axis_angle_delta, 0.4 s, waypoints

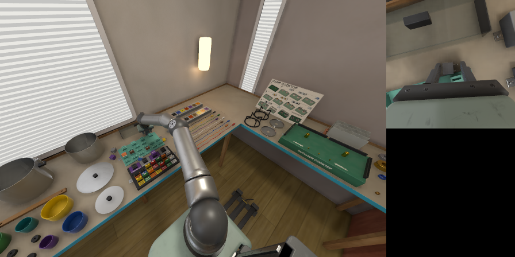R 820 -103 28, 42 -9 -90, -21 -98 0, 48. Base. Camera -4 97 773, 56 -47 -68, -65 -76 0

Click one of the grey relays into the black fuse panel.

position: 0.0 0.0 -0.8; rotation: -0.02 0.00 1.00 0.5
